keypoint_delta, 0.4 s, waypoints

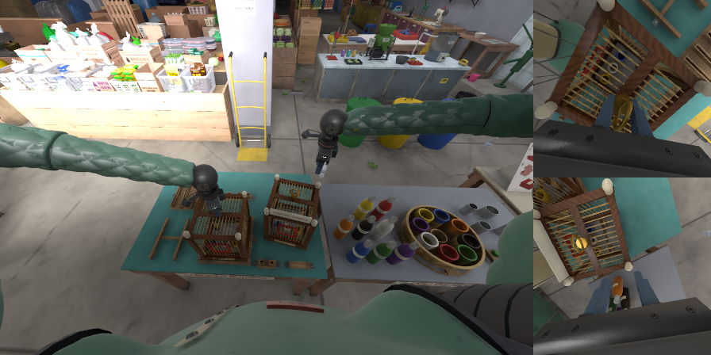R 218 534 519, -1 100 0, 29 0 96, 42. L -204 646 378, 0 100 0, -36 0 93, 27. Base. Head -7 49. Camera 1686, 0 76 65, 100 0 0

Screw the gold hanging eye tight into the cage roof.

R500500500 L500500500490500526509500475 B500500500 E501500
